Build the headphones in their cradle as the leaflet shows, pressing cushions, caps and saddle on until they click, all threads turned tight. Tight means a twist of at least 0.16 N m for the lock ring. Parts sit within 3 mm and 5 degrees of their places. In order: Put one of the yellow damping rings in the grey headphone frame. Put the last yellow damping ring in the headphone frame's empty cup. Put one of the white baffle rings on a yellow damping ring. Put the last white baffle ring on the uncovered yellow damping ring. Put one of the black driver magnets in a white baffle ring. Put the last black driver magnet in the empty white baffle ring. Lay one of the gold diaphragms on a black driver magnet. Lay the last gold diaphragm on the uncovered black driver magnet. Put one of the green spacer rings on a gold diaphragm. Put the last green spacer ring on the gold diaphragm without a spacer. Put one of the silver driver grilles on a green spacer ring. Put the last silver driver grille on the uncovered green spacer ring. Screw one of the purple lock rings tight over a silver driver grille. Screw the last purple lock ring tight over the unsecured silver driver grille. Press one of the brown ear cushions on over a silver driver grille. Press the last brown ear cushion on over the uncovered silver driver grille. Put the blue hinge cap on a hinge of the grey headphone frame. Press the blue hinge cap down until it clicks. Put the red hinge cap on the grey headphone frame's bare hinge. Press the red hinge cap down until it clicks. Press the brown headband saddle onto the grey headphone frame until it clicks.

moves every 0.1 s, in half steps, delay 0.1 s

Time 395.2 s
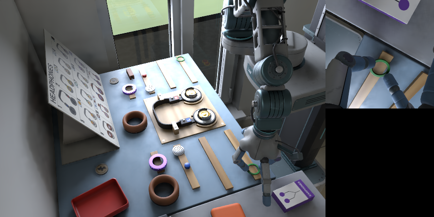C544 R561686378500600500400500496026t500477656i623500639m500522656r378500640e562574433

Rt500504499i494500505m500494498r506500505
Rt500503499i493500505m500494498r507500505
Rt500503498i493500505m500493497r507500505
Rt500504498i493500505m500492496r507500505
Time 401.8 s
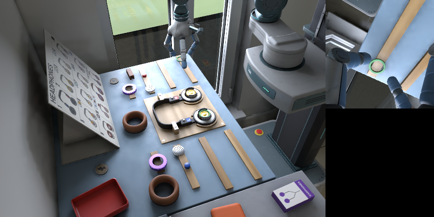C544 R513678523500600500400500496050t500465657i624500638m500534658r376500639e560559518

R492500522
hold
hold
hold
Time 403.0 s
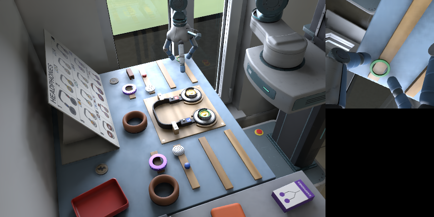C544 R512686526500600500400500496050t500465657i624500638m500534658r376500639e555563520

Rt500512500m500487500
Rt500512500m500487500
Rt500503500m500498499
Rt500503498i499500501m500494497r501500501
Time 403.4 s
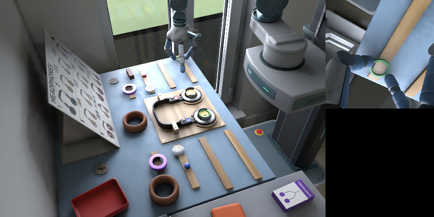C544 R512686526500600500400500496031t500475658i624500638m500525658r376500639e555563520

Rt500504498i497500503m500492496r503500503
Ri495500504r505500504
Rt500503499i495500505m500494498r505500504
Rt500503499i495500505m500495498r505500504
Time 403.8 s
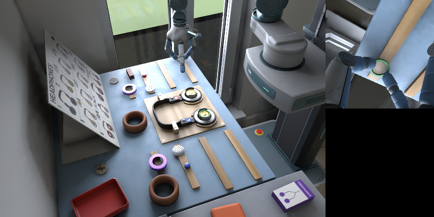C544 R512686526500600500400500496022t500478656i621500641m500519655r379500641e555563520

Rt500503499i493500505m500494498r507500505
Rt500504498m500493497r507500505
Ri495500504m500492496r507500505
R500488500t500505498i493500505m500491496r507500505
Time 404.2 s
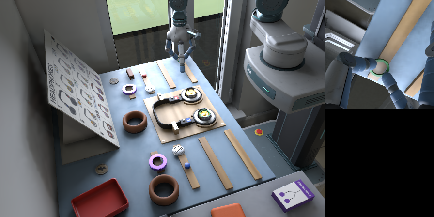C544 R512686526500600500400500496021t500479656i614500647m500519655r386500646e555563520

R500466500i493500505r507500505
R500446490i495500503r507500504
R505440472
R507452446i498500501r504500502
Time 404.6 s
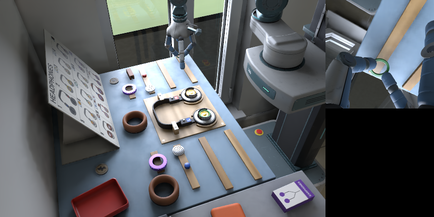C544 R512679526500600500400500496021t500479656i607500651m500518655r394500652e559560519

R510474418i496500502r505500502
R510492400
R512500396i496500502r505500502
R512500396500502500500i496500502
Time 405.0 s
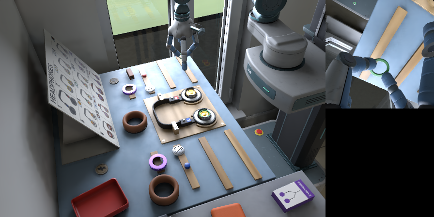C544 R514673510500600500400500496021t500479656i604500653m500518655r400500654e564556512

R512500394
R512500392i496500502e495502462
R512500394
R514500396
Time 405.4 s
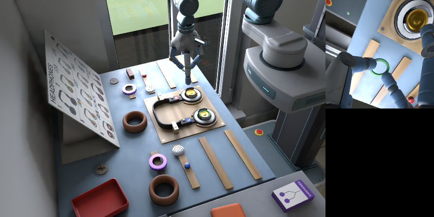C544 R516673488500600501400500497021t500479656i600500655m500518655r402500655e563555503

R512502396498500500500
R510510412
R507520440
R505522468
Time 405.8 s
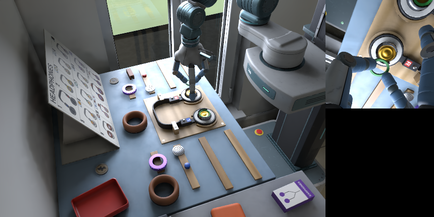C544 R519674467500600501400500498021t500479656i598500656m500518655r403500655e559555494

hold
R500502498
hold
hold
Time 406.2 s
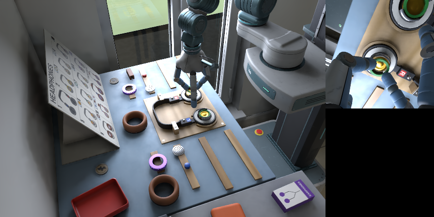C544 R520676463500600500400500498021t500479656i598500656m500518655r403500655e557557491

R500508500
R500514500
R498518500
R498516500m500492496
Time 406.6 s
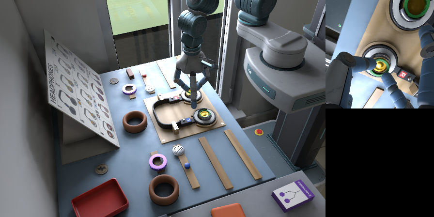C544 R520678463500600500400500498021t500479656i598500656m500518655r403500655e556557490

Rt500502499i506500497m500496498r493500497
Rt500496501i515500491m500505501r486500492
Rt500491501i524500483m500512502r480500488
Rm500513502r485500490
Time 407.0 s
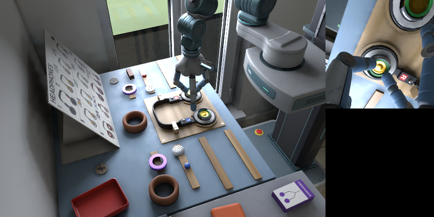C544 R519680463500600500400500498021t500478656i604500653m500518655r397500653e555558489

Rt500494501m500509502r487500490
Ri505500496r491500492
Rm500501500
hold
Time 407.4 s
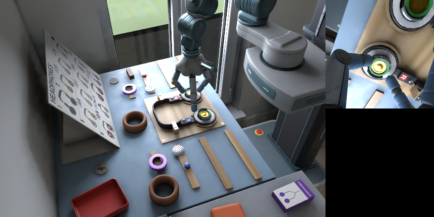C544 R519680463500600500400500498042t500469657i622500639m500530658r379500641e555558489

Ri501500499
hold
hold
R500480498
R498460490t500495500m500505500
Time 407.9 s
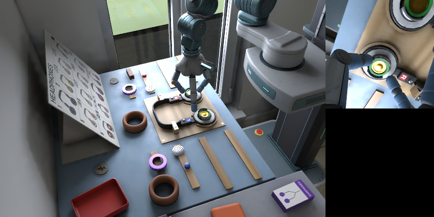C544 R519680463500600500400500498042t500469657i624500638m500530657r376500638e555558489

R493462468500490500500
R487476444500480498500
R482490418500472498500
R478498401500466500500
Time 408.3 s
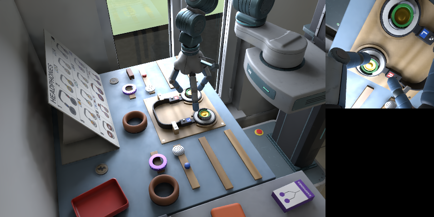C544 R517673454500600500401500488051t500464658i624500638m500535657r376500638e556556489

R478500393500462500500
R476500393500462500500e467524433
R476500395500462502500e473530433
R476500395500462502500
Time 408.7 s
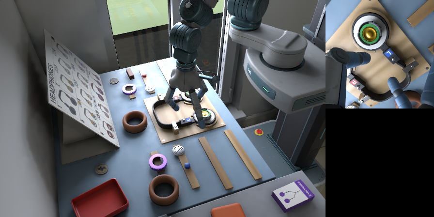C544 R513673432501600500408501462052t500464658i624500638m500535657r376500638e549560475

R478500393498462500500
R478502393498462500500
R478504399498464500500
R480510408500466502500
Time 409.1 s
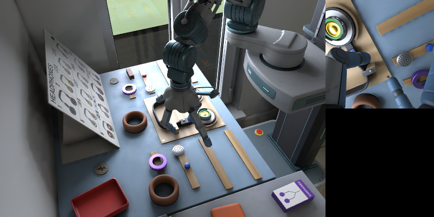C544 R508673410501600500422501438052t500464658i624500638m500535657r376500638e542566460

R486522432500478502500
R491532460
R496522484
R498508496
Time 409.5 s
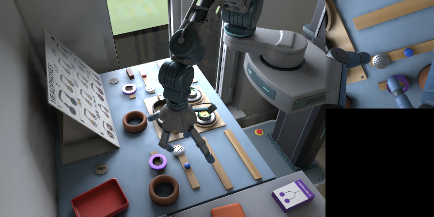C544 R505678398501600501431501428052t500464658i624500638m500535657r376500638e538572448

hold
hold
hold
R500524500
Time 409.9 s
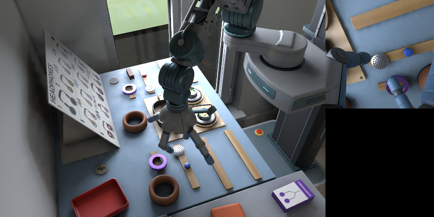C544 R505678397500600501430500428052t500464658i624500638m500535657r376500638e537573447

R500546500
R500548500500498500500
R500532500
R500516502
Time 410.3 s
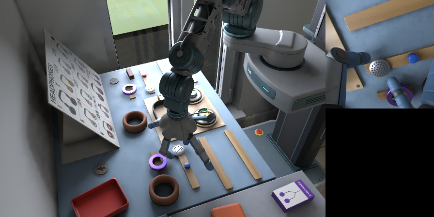C544 R505686397500600501431501428052t500464658i624500638m500535657r376500638e536576445

hold
hold
Rt500506500m500495500
Rt500512500m500489500
Rt500512500m500489500
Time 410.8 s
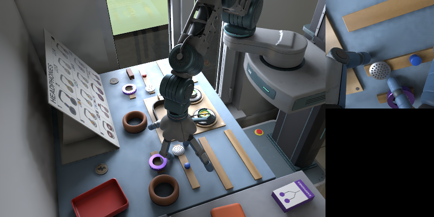C544 R505687397500600500431500428050t500465658i624500638m500535657r376500638e535577444

Rt500503499i499500501m500496499r501500501
Rt500504497i497500503m500492496r503500503
Rt500505497i493500506m500491496r506500505
Rt500506498m500490497r507500506
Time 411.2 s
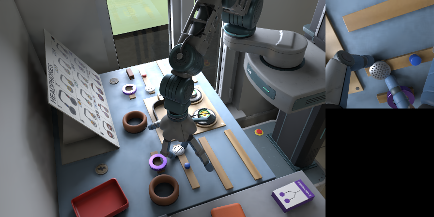C544 R505687397500600500431500428036t500473657i623500638m500528657r377500639e535577445

Ri493500505m500491497r507500505
Ri493500505r507500505
Ri493500505r507500505
Ri493500505r507500505
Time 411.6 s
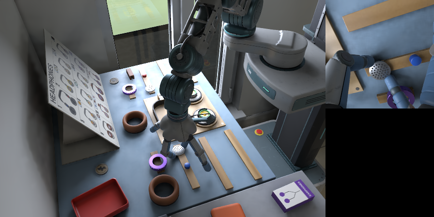C544 R505687397500600500431500428035t500473657i615500645m500527657r385500645e535577444

Ri493500505r507500505
R500486500i493500504r507500504
R500460500i493500504r507500504
R506440508500502500500i492500504r508500504
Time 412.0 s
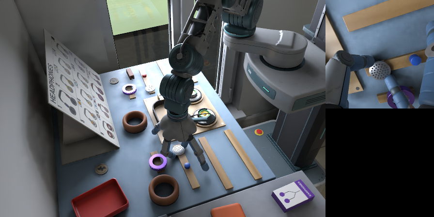C544 R505686397500600500431500428035t500473657i607500651m500527657r393500651e536577445

R516434522
R531446547500506500500i495500503r505500503e533462555
R548470571500512498500e540464571
R560490589500516498500
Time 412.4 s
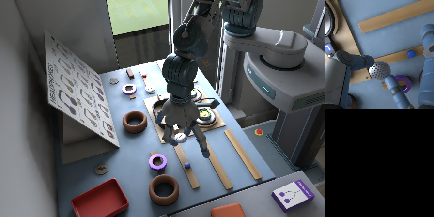C544 R508674402500600500429500429035t500473657i600500654m500527657r400500654e541569453

R564498593500516500500
R564502591502514500500
R562504591502514498500
R552514577500512498500
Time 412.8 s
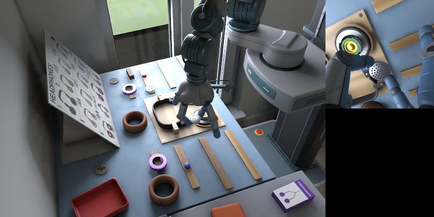C544 R521673421499600500422499437035t500473657i598500656m500527657r402500656e551561468

R535526553500508498500
R517528526
R506516510
hold
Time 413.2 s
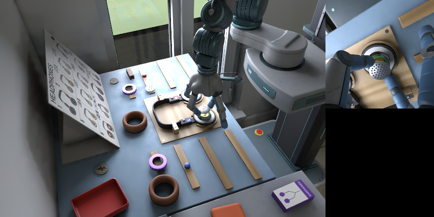C544 R529677433500600500418500442035t500473657i598500656m500527657r402500656e555559474

hold
hold
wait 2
R500506498
R500514498
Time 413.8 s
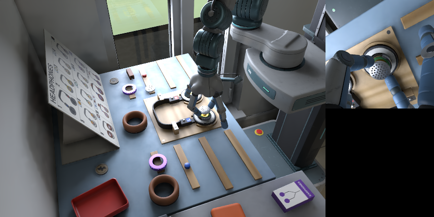C544 R530678433500600500418500442035t500473657i598500656m500527657r402500656e555559474

R500516500
R500514502t500504498i499500500m500493497
R500508500t500501499i499500500m500498499
Rt500499500i501500500m500501500
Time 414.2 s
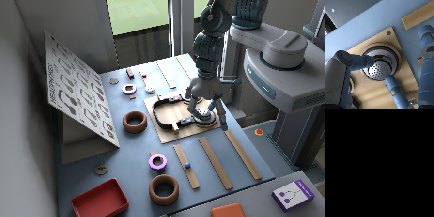C544 R530681433500600500418500442035t500473657i598500656m500528657r402500656e554560472

R500500500t500497500i501500500m500503500
Rt500496500m500504500
Rt500497500
Ri509500495r490500495
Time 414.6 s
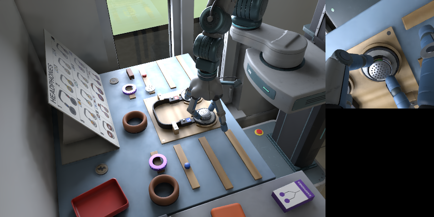C544 R530681433500600500418500442041t500470657i599500656m500530657r402500656e554560472

Rt500499500i515500491r484500490
Ri516500490r480500487
Ri514500490
Ri512500491r489500492
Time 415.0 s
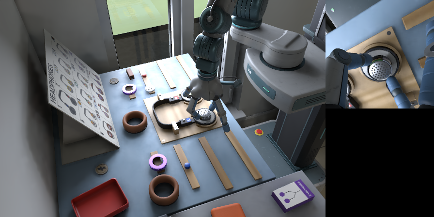C544 R530681433500600500418500442045t500468657i611500649m500532657r388500648e554560472

Ri509500493r493500494
Ri506500495
hold
R500488500
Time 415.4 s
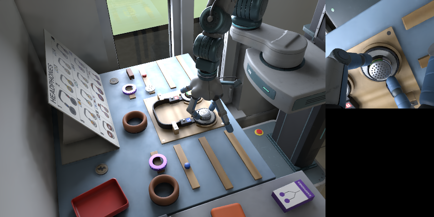C544 R530681433500600500418500442045t500468657i623500639m500532657r377500639e554560472

R498466502r499500499
R488456512500504500500t500496500m500503500
R469464527500514500500
R449480543500524500500m500503500
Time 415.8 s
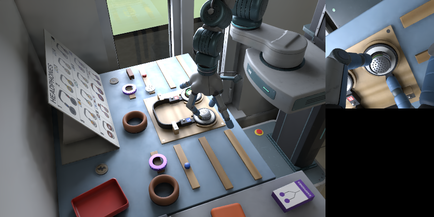C544 R529675434500600500418500443046t500467657i624500639m500533657r376500638e555558476

R433492559502534500500
R420498568500540500500
R416502570500542500500
R418502572500542500500e469516529
